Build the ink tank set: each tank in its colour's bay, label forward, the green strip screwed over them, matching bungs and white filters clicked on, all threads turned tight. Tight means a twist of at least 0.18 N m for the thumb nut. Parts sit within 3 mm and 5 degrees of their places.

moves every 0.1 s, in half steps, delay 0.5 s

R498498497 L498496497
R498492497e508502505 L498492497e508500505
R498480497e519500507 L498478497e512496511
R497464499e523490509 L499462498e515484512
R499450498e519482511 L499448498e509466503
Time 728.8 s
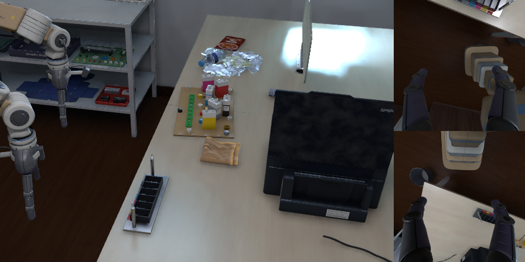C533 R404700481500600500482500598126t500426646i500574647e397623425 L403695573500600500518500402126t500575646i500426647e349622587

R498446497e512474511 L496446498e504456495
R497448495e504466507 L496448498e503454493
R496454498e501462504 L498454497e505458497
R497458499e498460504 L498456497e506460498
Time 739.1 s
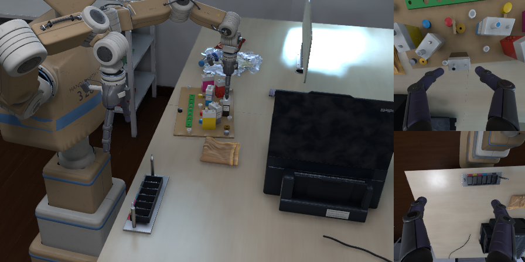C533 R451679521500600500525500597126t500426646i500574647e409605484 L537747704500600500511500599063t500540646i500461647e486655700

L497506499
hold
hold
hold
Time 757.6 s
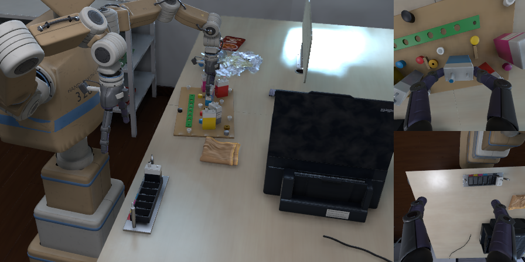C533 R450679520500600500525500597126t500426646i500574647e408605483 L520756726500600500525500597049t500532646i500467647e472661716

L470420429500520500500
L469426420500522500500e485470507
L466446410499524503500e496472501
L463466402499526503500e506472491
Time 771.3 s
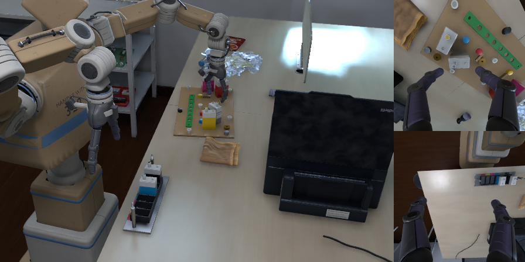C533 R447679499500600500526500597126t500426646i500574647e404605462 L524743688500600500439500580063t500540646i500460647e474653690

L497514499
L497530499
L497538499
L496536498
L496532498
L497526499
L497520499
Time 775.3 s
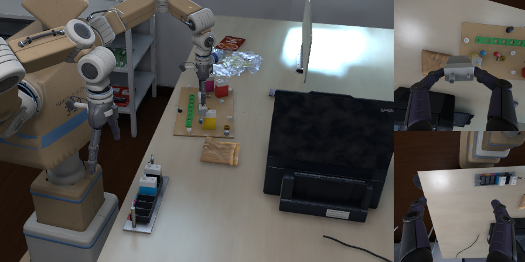C533 R447680499500600500526500597126t500426646i500574647e404605462 L508729656501600501499499600048t500532646i500468646e471643691

L446496399499566503500e535480415
L447496401499564503500e531484408
L448498402498562501500e524488405
L449496400498562501500
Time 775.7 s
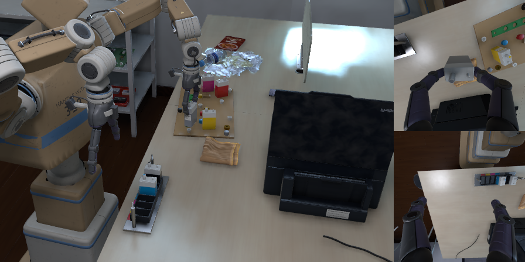C533 R447679499500600500526500597126t500426646i500574647e404605463 L498728635501600501544499590048t500532646i500468646e477639682

L448496402498558501500
L448498402498554501500
L448498402498552501500
L450500404498550501500
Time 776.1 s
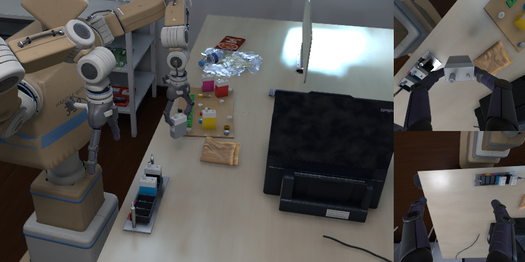C533 R447680499500600500526500597126t500426646i500574647e404605462 L487728614500600501580499560048t500532646i500468646e484635664

L452502407497546499500e481500400
L459504422497538499500e477498417
L468502444500530500500
L483500470500518500500
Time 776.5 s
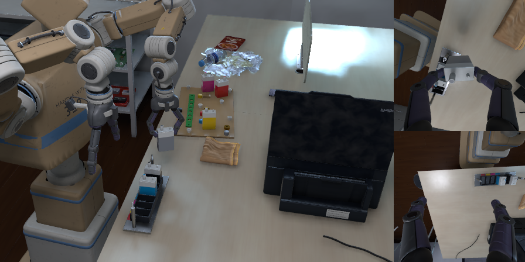C533 R447680498500600500526500597126t500426646i500574647e404605463 L477728593500600501598500522048t500532646i500468646e487633642

L495496492497506499500
hold
hold
hold
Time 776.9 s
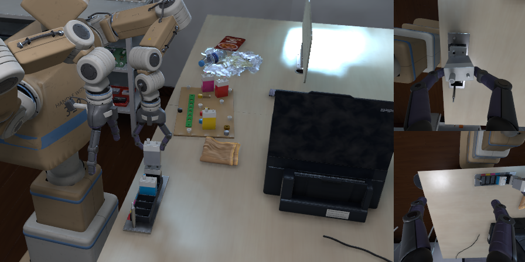C533 R447680498500600500526500597126t500426646i500574647e404605463 L468729574500600501599500490048t500532646i500468646e484633621

hold
L499498506
L500498507
L500498507
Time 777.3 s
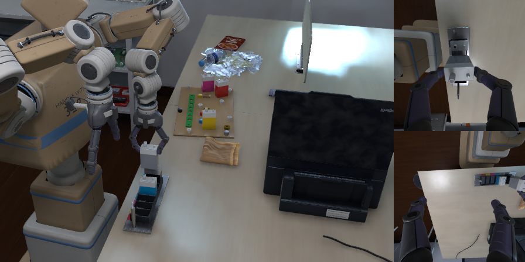C533 R447680498500600500526500597126t500426646i500574647e404605463 L466729571500600500599500485048t500532646i500468646e482633616

hold
hold
hold
hold
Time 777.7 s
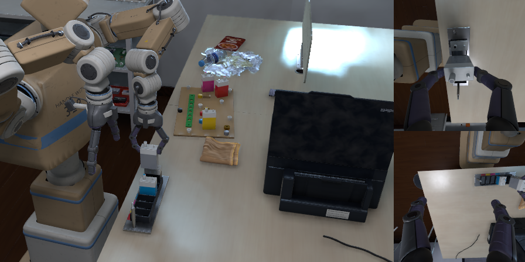C533 R447680498500600500526500597126t500426646i500574647e404605462 L467729572500600500599500485048t500532646i500468646e482633617

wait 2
L498516501502502499500
L497534499
L497540499
L498540501
L499540503
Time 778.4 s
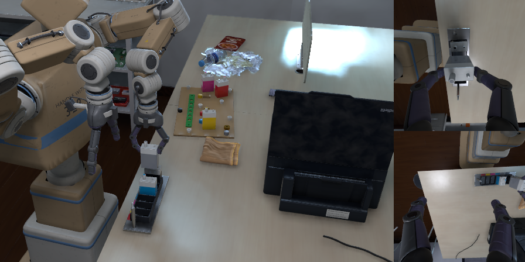C533 R447680498500600500526500597126t500426646i500574647e404605462 L467729572500600500599500485048t500532646i500468646e482633617

L498540504
L497540502
L498538501
L498532501
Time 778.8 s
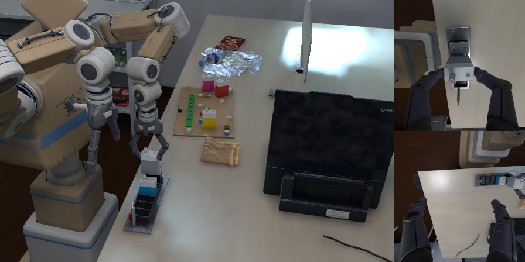C533 R447680498500600500526500597126t500426646i500574647e404605462 L467737572500600501599500484048t500532646i500468646e483638614

L499524503
L498518504
L498514504
L498516501
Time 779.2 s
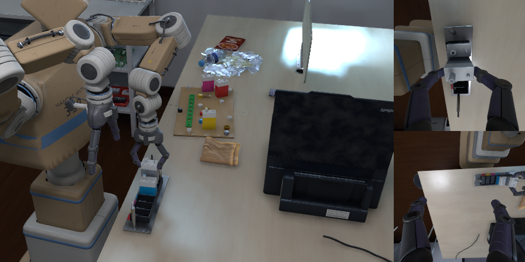C533 R447680498500600500526500597126t500426646i500574647e404605462 L466746572500600501599500484048t500532646i500468646e484645612

L498516501
L499514503
L499510503
L499504503
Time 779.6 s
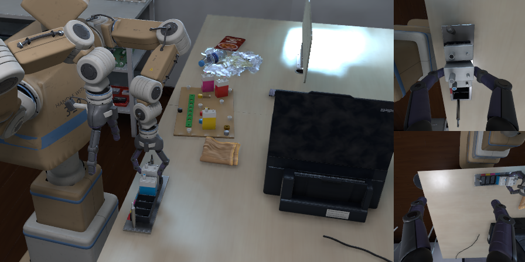C533 R447680498500600500526500597126t500426646i500574647e404605462 L467752572500600501599500484048t500532646i500468646e484650611

hold
hold
Lt500484496i500523494
L498498501500498500500t500494499i500508499
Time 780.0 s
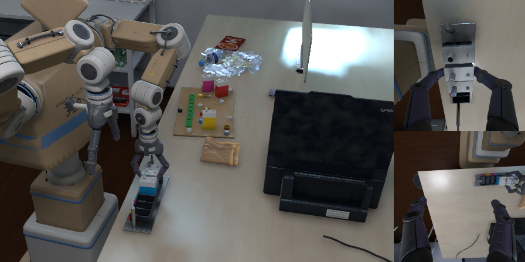C533 R447680498500600500526500597126t500426646i500574647e404605462 L467756572500600501599500484048t500532646i500468646e484653611

L498498501500496500500t500501500i500499500
L497492502t500503500i500497500
L498468504t500505500i500495500
L502442506499496498500t500507500i500494500e497454509
L510432527500486500500t500505500i500496500
L522434552500474500500
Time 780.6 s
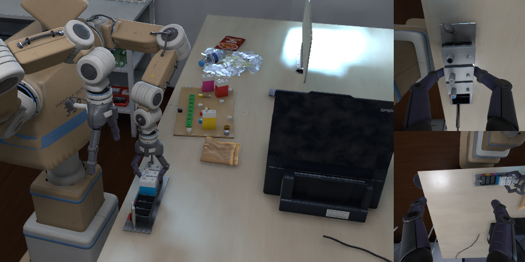C533 R447680498500600500526500597126t500426646i500574647e404605462 L467756572500600501599500484048t500532646i500467646e484654610

L535458575500460500500
L543484591500446500500
L547496598500436500500
L547498598500430500500e512502602
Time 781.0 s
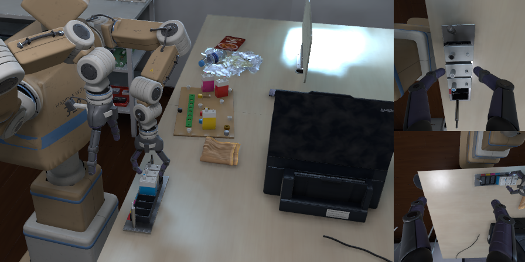C533 R447680498500600500526500597126t500426646i500574647e404605463 L467750572501600500599499487058t500537646i500463647e484649612

L547500601500422500500e503500603
L545500599500418500500
L547500598500414500500
L547498598500410500500
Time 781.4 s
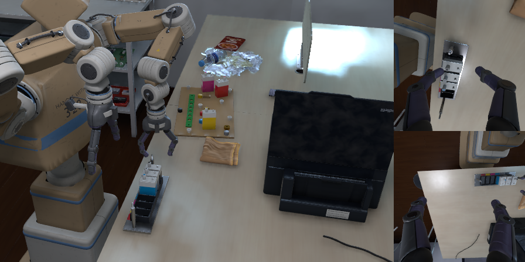C533 R447680498500600500526500597126t500426646i500574647e404606463 L474741586501600500599499515063t500540646i500461647e488642629

L547498598500408500500
L545498599502404499500
L545498595502406499500e468508571
L546500597500402500500e464508566
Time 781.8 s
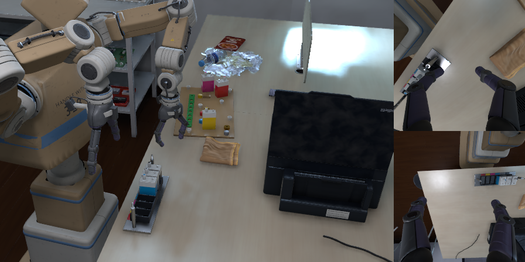C533 R447680498500600500526500597126t500426646i500574647e404605462 L484742607501600500576500565063t500540646i500461647e489643652

L546498597500404500500
L545498595502406499500
L546498597502404499500
L546498597502406499500
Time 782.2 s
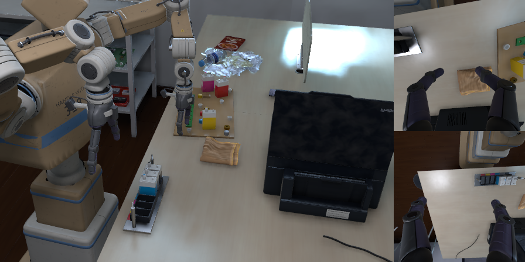C533 R447680499500600500526500597126t500426646i500574647e404605462 L494742628500600500518500598063t500540646i500461647e484645673

L546498597502408499500
L546498597502412499500e492506510
L548498595502420499500e499504503
L548498593502424499500e508506495
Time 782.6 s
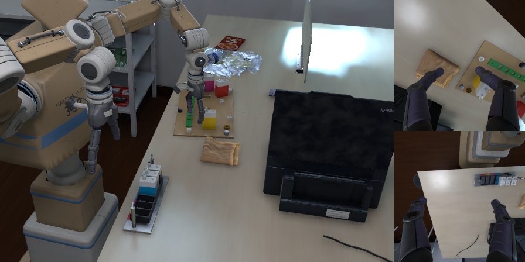C533 R447679499500600500526500597126t500426646i500574647e404605462 L505742649500600500449500586063t500540646i500461647e476648687

L547500594502430499500e520512480
L543500589502438499500
L537498576503444498500
L529498555503452498500
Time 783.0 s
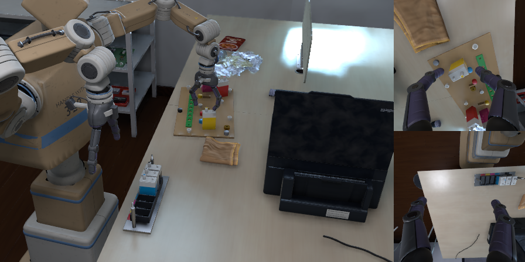C533 R447679499500600500526500597126t500426646i500574647e404605462 L515742670499600499406499534063t500540646i500461647e471651692

L516498528502472499500
L505498508502490499500
L499496498
L496496498
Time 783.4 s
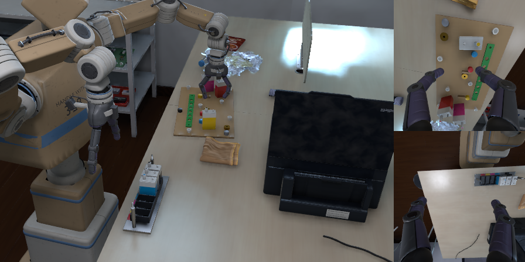C533 R447679499500600500526500597126t500426646i500574647e404605462 L525743690499600499402499483063t500540646i500461647e475653689

hold
B499507500
B497519500
B496531500
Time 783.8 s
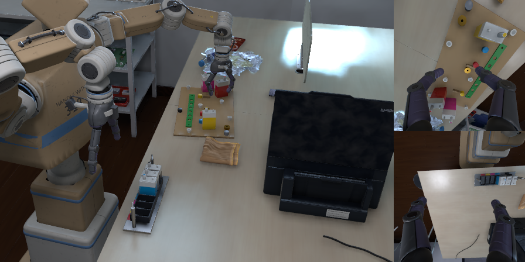C533 R447679499500600500526500597126t500426646i500574647e404605462 L529743698500600499408499460063t500540646i500461647e479656683

B494542500
B493549501
B492554501
B492555501
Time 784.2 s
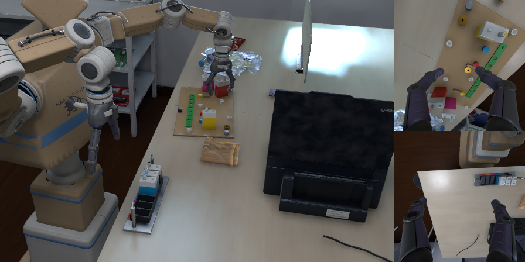C533 R447680499500600500526500597126t500426646i500574647e404605463 L529743698500600500408500460063t500540646i500461647e479656685

B493552500
B494547500
B495537501
B496523501
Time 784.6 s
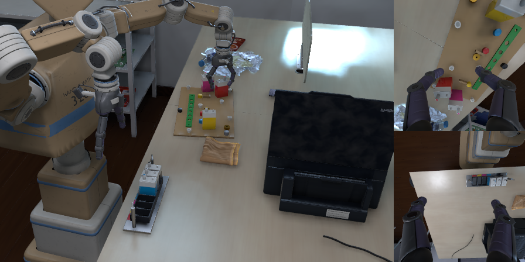C533 R449679516500600500526500597126t500426646i500574647e406605480 L531743715500600500408500460063t500540646i500461647e481656701

B498511500
hold
hold
hold
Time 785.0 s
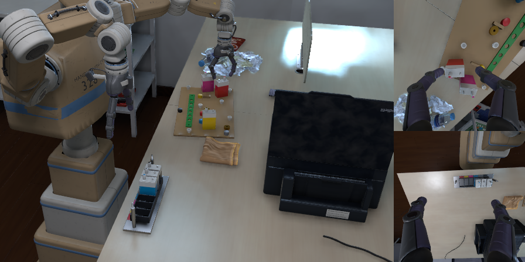C533 R452679539500600500526500597126t500426646i500574647e409605502 L534743738500600500408500460063t500540646i500461647e484656724

hold
hold
hold
hold
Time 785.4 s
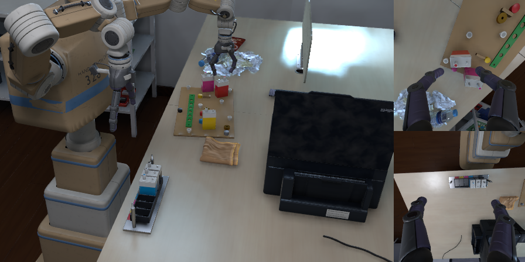C533 R452680545500600500525500597126t500426646i500574647e409605508 L534743744500600500408500460063t500540646i500461647e484656730

hold
hold
hold
hold
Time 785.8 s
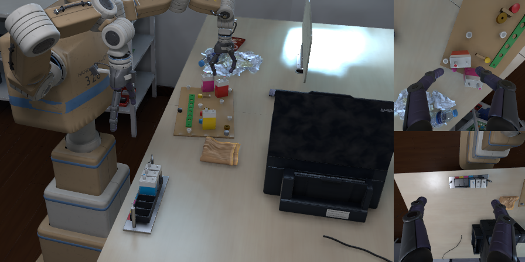C533 R453679545500600500526500597126t500426646i500574647e410605508 L534743744500600500408500460063t500540646i500461647e484656730

hold
L494496494
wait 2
L496494498
hold
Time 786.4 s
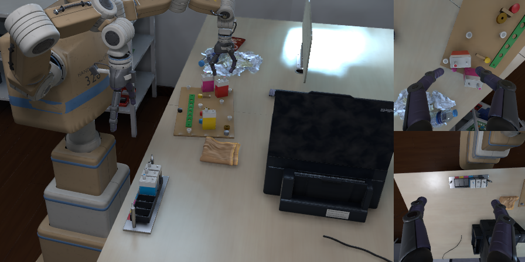C533 R452679545500600500525500597126t500426646i500574647e410605508 L534743744500600500408500460063t500540646i500461647e484656730

hold
hold
hold
hold
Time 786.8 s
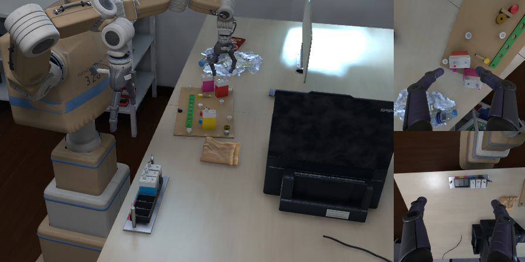C533 R452679545500600500525500597126t500426646i500574647e410605508 L534743744500600500408500460063t500540646i500461647e484656730

L495522496
L496544493
L497548495
L496540498
L497530499
L496520498
L496508498
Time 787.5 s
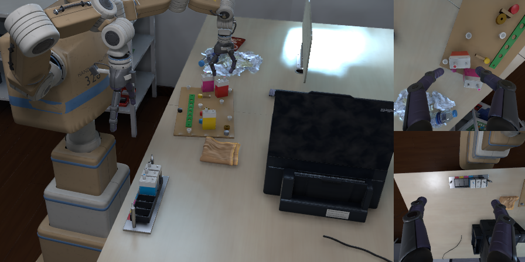C533 R452679545500600500525500597126t500426646i500574647e410605508 L534745743500600500408500460063t500540646i500461647e484657730

L496500498
hold
hold
L496496498500502500500t500495500i500505500
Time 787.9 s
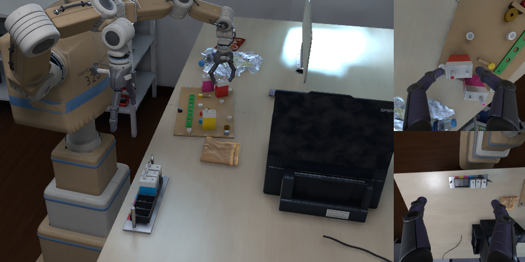C533 R452679545500600500525500597126t500426646i500574647e410605508 L534755743500600500408500460063t500540646i500461647e485663728

L496496498500504500500
Lt500495500i500505500
L497496499502504499500t500495500i500505500
Lt500495500i500505500
L496496498500504500500t500500501i500505500
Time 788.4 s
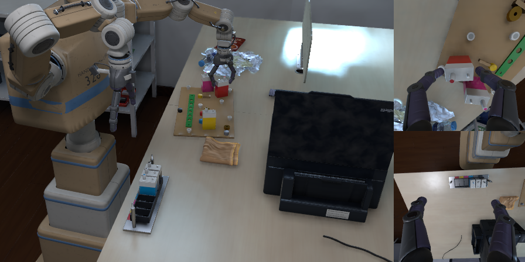C533 R452679545500600500525500597126t500426646i500574647e410605508 L534756743500600500408500460063t500540646i500461647e485664728

Lt500496499i500507499
L496496498500504500500t500488497i500518495
Lt500480494i500528491
L496488498499504498500t500479494i500529490
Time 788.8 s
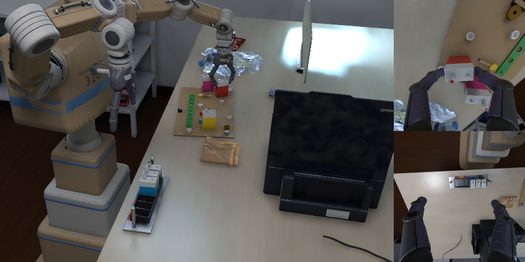C533 R452679545500600500525500597126t500426646i500574647e410605508 L534756743500600500407500462053t500535646i500466647e485664728

L494464494499504498500t500478494i500530490
L487442484500508500500t500479494
L475436454500522500500
L461444425500538500500
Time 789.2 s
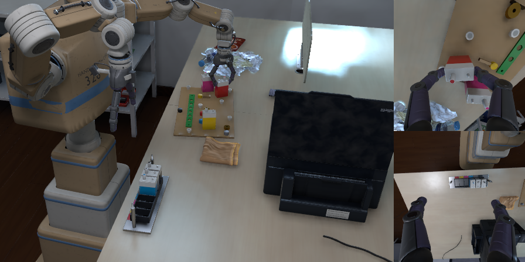C533 R452679545500600500525500597126t500426646i500574647e410605508 L534756743500600500406500465049t500534646i500468647e485664728

L453456409501552502500
L450464401501560502500
L452470400498566501500
L451470398498572501500e503478493
